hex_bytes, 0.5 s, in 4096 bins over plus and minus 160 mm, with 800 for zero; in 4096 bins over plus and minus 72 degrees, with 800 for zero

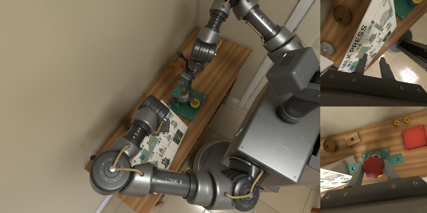R 21 879 553, -28 94 20, 57 0 82, 53. L -105 861 263, 0 100 0, 99 0 -13, 35. Base. Camera 1993, -10 91 41, 99 11 0

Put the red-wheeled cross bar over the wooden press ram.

7CA80289280080080095F800800800800800800AE1800800800
